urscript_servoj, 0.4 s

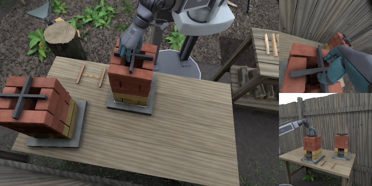R joints 56 111 38 0 -75 -1, 389 -485 398, -2 1 -100, 57 -82 -2, 49, tips 15 15 122, 21 80 123, 4 80 123, -13 80 120, -28 82 106. Torso joints 619. Base. Camera 861 -567 990, -42 12 -90, 18 98 4
servoj([0.9802, 1.9292, 0.038, -0.0047, -1.3023, -0.0210])
rq_move(120)
set_thumb([0.015, 0.015, 0.122])
set_index([0.021, 0.080, 0.123])
set_middle([0.004, 0.080, 0.123])
set_ring([-0.013, 0.080, 0.120])
set_little([-0.028, 0.082, 0.106])
set_torso([0.619])
set_base([0.000, 0.000, 0.0000])

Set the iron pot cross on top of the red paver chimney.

servoj([0.9825, 2.0652, 0.043, -0.0025, -1.4380, -0.0237])
rq_move(38)
set_thumb([0.015, 0.000, 0.122])
set_index([0.021, 0.095, 0.122])
set_middle([0.004, 0.095, 0.123])
set_ring([-0.013, 0.096, 0.120])
set_little([-0.028, 0.095, 0.102])
